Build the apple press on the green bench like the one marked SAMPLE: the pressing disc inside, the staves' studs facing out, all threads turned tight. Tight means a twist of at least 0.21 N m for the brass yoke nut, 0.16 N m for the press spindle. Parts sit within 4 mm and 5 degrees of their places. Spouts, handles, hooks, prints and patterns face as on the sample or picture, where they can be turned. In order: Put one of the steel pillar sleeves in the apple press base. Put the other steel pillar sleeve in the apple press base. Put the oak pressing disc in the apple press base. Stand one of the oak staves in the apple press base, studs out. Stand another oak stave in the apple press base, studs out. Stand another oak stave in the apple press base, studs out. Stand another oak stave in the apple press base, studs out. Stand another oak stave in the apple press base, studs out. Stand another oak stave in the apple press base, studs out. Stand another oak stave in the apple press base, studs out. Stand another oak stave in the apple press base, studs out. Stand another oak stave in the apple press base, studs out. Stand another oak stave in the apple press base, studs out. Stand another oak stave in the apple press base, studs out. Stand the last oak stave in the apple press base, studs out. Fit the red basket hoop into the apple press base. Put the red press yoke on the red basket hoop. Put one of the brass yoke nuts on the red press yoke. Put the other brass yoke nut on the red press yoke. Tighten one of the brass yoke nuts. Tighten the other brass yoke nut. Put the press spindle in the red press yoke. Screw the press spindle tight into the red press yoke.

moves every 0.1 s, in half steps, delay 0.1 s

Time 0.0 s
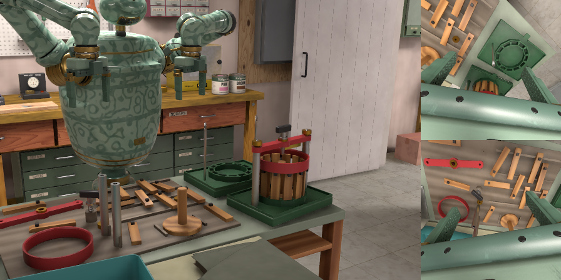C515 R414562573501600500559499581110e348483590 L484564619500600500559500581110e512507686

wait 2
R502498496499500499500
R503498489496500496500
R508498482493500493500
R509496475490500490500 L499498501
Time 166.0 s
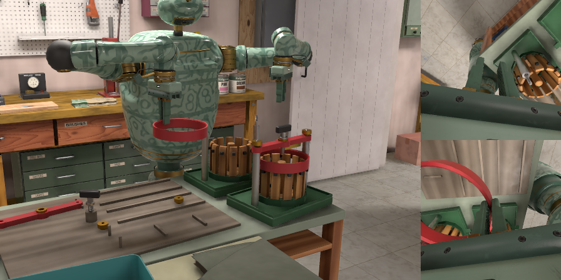C515 R469579600499600500431500572006e402525581 L568575666500600500455500411024e594539733

R582462604500482497500 L568488534
R585472604500482497500 L568488534
R586484606501482499500 L568488534
R581498603503484500500 L567488533
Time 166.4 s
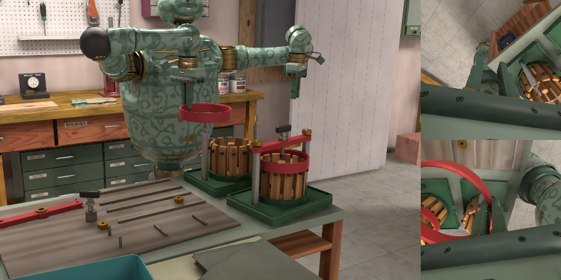C515 R485572620499600499422500563006e430519580 L582573673500600500455500411024e593540743

R577514598503484497500 L567488533
R564536582503486497500 L560490531
R548562562501490499500 L550492527
R529582539501494499500 L535494519
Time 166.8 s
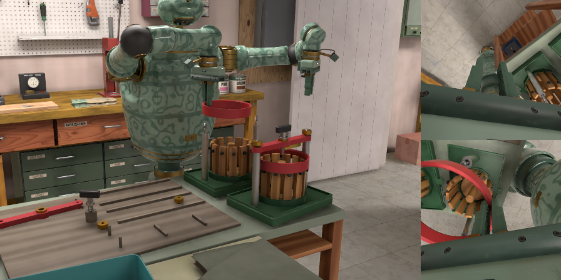C515 R500577638499600500416499555006e453521586 L596571680500600500455500411024e592540749

R512592519 L520494509500500500500
R501584507 L507496504
R498560504 L501498501
R500532503
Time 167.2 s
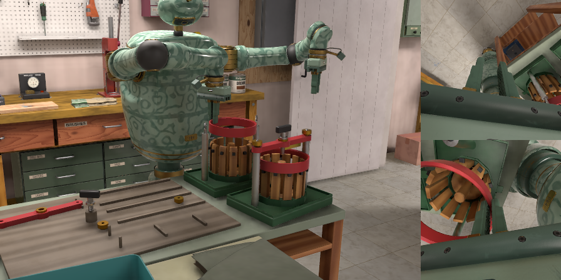C515 R502594642499600500415499553006e458532586 L600570682500600500455500411024e591540750

R500512503
hold
hold
hold
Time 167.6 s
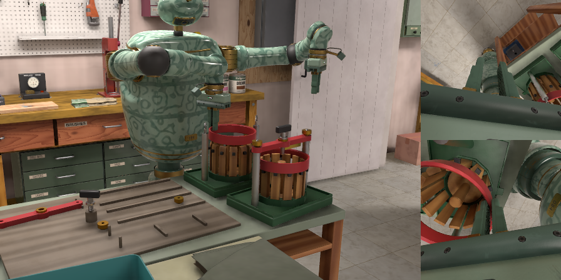C515 R502597642499600500415499553006e458533586 L600570682500600500455500411024e591540750

R500498500499500499500
hold
R497500500497500497500
R496502501
R496506501496498496500
R496510501
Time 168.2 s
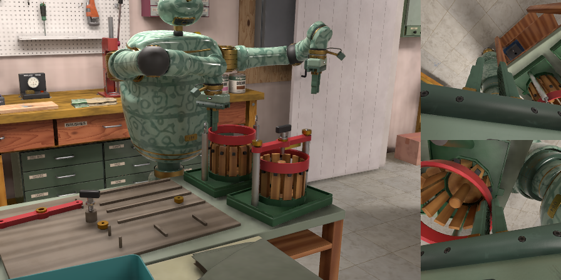C515 R502598642501600499415501553006e458533586 L600570682500600500455500411024e591540750

R496516501497500497500e501500501
R497520500
R499520501
R499520501
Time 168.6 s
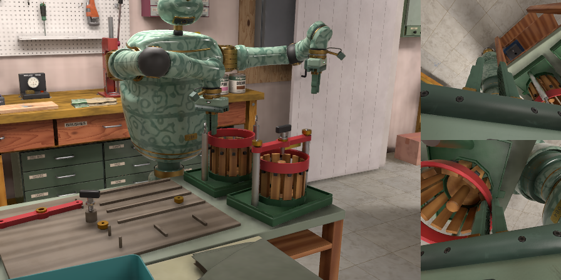C515 R501603642501600498415502553006e458534586 L600570682500600500455500411024e591540750

R500514500
R500508500
hold
hold
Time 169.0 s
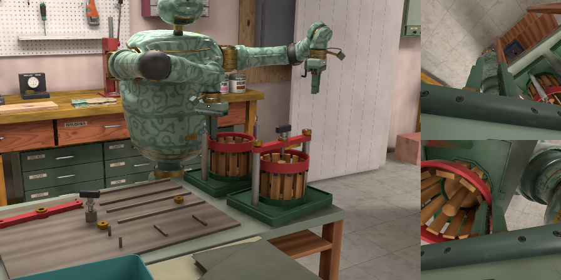C515 R501605642502600498415502553006e459536586 L600570682500600500455500411024e591540750

R500500500500500500512
hold
hold
R499498501499500499500
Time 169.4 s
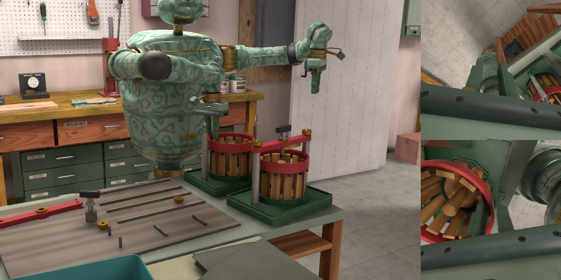C515 R502605642501600498415502553018e459536586 L600570682500600500455500411024e591540750

R499496501
R499484501
R499466501
R497436500500502500500
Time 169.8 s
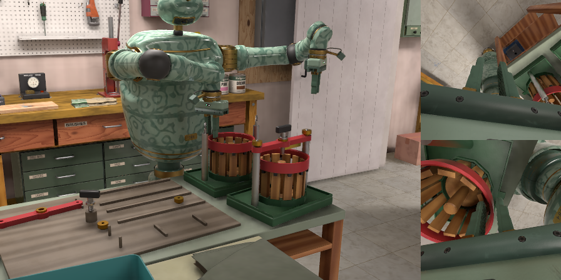C515 R501602642502600498415503553018e458534586 L600570682500600500455500411024e591540750

R497412497500504500540
R489402488500506500500
R478406471501506501500
R459430445501506501500
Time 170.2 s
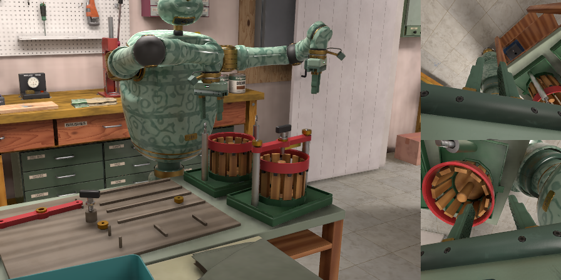C515 R498581638502600498417503556058e452523585 L600570682500600500455500411024e591540750

R444458421501506501500
R429484402500508500500
R421498390500508500500
R418504385499508501500
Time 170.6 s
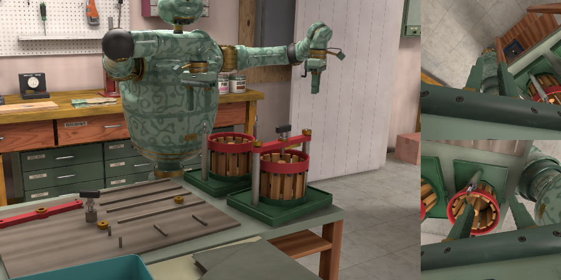C515 R486578620502600499420503560058e426522579 L600570682500600500455500411024e591540750

R418506385500508503500
R418506385500508503500
R417506383499506501500
R415508385499506501500
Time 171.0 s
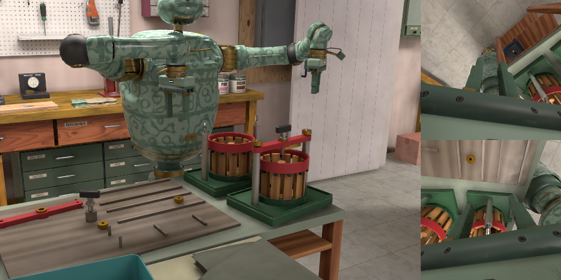C515 R467579594502600499423502564058e398527581 L600570682500600500455500411024e591540750

R415510387499508501500
R412518399499508501500
R403528410497508503500
R393542431497508503500
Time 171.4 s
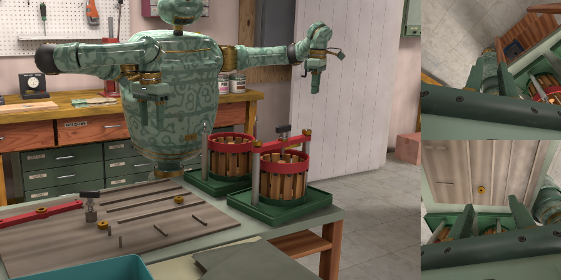C515 R449583574502600499427502568058e380534589 L600570682500600500455500411024e591540750

R385554449500508503500
R379562460500508503500
R378566467500506503500
R376568468499506501500e439548572
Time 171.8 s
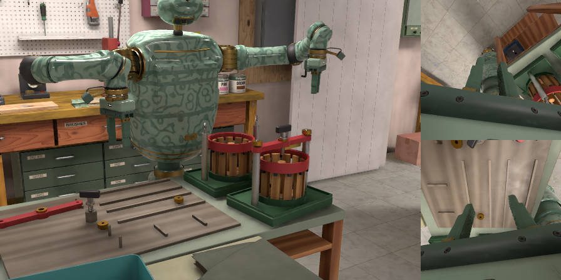C515 R428594566502600500430501571058e364544601 L600570682500600500455500411024e591540750

R376568468499508501500e450550569
R376568468500508503500
R378568467500508503500
R381572470500508503500
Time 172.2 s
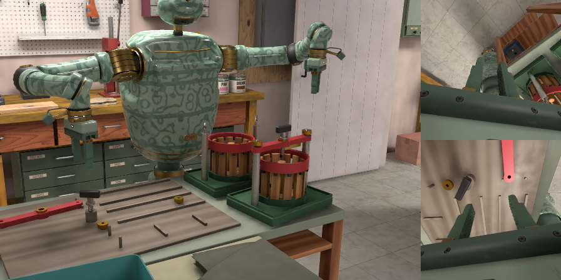C515 R404607559502600500434501575058e355552614 L600570682500600500455500411024e591540750

R388572472500506503500
R404572478500504503500e489514524
R427568484497504503500e497520511
R456556489
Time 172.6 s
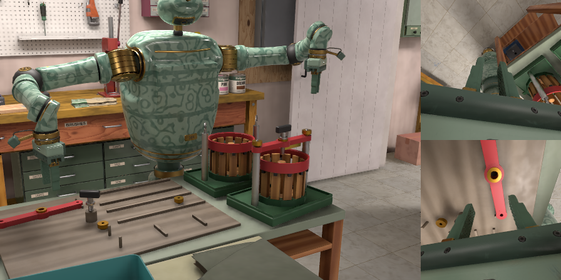C515 R385622554502600500437501577058e353555619 L600570682500600500455500411024e591540750

R476540495
R492520500
hold
hold
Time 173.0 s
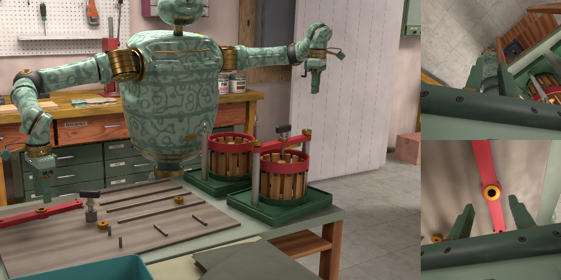C515 R382627554501600499437501578058e353556619 L600570682500600500455500411024e591540750

hold
R496506498501502501500
R494512497
R492522497
R492530497501500501500e506488486
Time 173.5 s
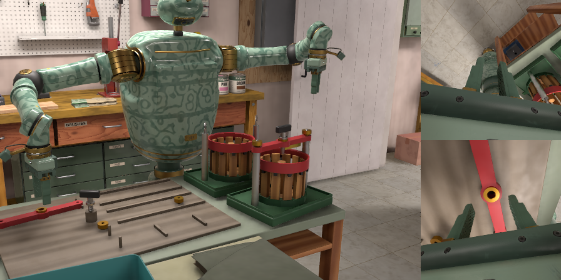C515 R381629553500600500438500578058e354555618 L600570682500600500455500411024e591540750

R493536498e508482482
R494536500e508480482
R496532501500502500500
R497524500
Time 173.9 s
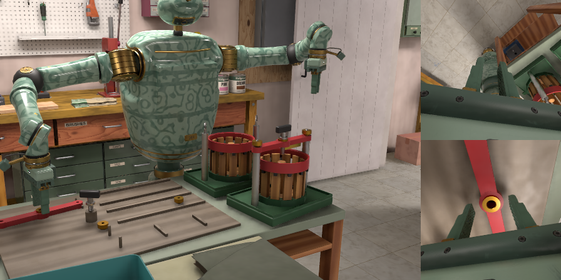C515 R380637553500600500438499578058e355552614 L600570682500600500455500411024e591540750

R500514500
R500506500e503490492
Re503492494
hold
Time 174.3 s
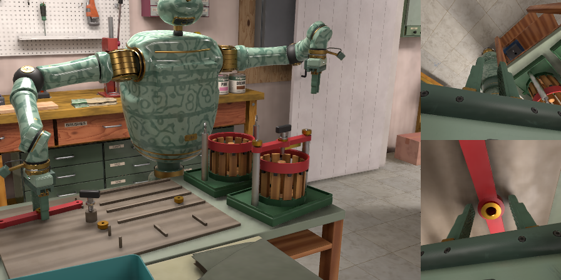C515 R380639553500600501439499579058e356551612 L600570682500600500455500411024e591540750

hold
R499500501500500500460
R500500500500500500460
R500500500500500500460
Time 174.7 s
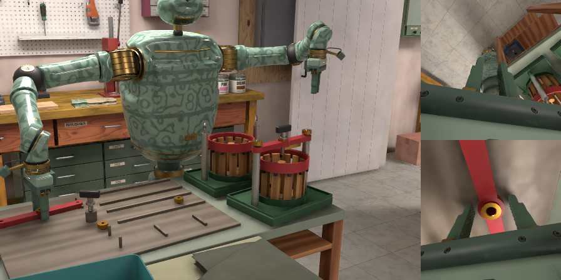C515 R380639553500600500439499579041e356551612 L600570682500600500455500411024e591540750

R500500500500500500490
R500500500500500500490
R500500500500500500490
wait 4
R503488503
R508472506e493492507
R527450513
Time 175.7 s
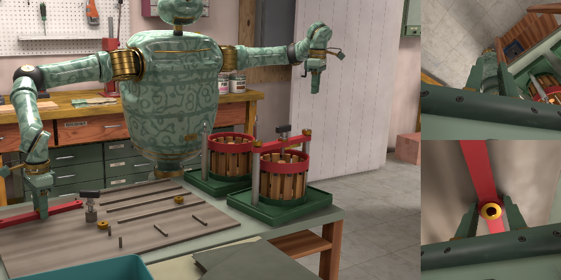C515 R380638553500600500439499579042e355550613 L600570682500600500455500411024e591540750

R546434525
R571422537
R589420548501502499500
R602424555e498498504
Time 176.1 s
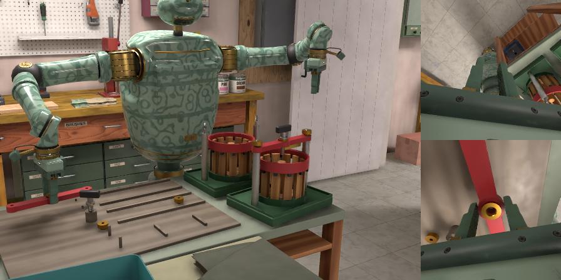C515 R391625559499600500439499579042e353548617 L600570682500600500455500411024e591540750

R606428557500502497500
R609426559500502497500
R610426561501502499500
R610428561501502499500
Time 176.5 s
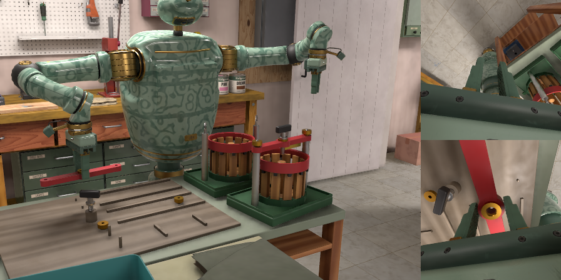C515 R412611571500600501440499580042e356547613 L600570682500600500455500411024e591540750

R607430558
R606428559499502499500
R607426561
R607428561501502499500
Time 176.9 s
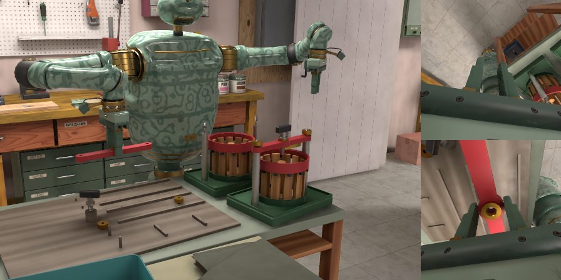C515 R434597583499600500442500581042e366543599 L600570682500600500455500411024e591540750

R607428558e594452422
R607428558e608446428
R606430559499502499500e615444441
R609440562e629446450
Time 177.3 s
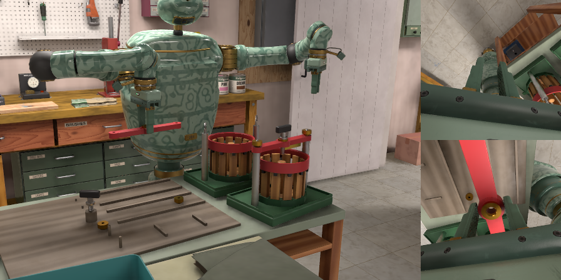C515 R456583595499600501443499582042e388533584 L600570682500600500455500411024e591540750

R613448564e638452460
R616464567501502499500e648462473
R617478568e649474486
R620488568e649482497
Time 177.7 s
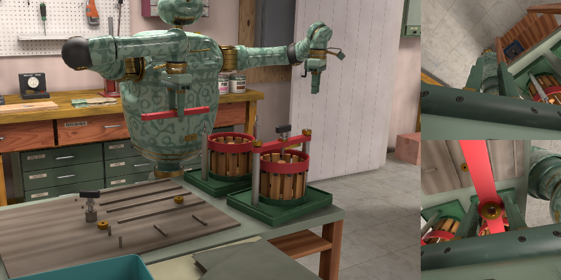C515 R479575609499600500444499583042e417525578 L600570682500600500455500411024e591540750

R620496568499502499500e647488512
R621500570e642490525
R616502567500502497500e631496536
R599510558e608502538
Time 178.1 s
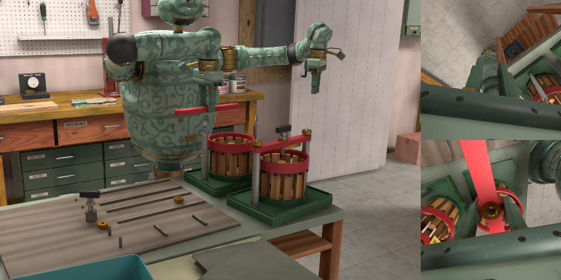C515 R503575622499600500445500584042e447524583 L600570682500600500455500411024e591540750

R577516546
R549516528
R525516515
R510508505
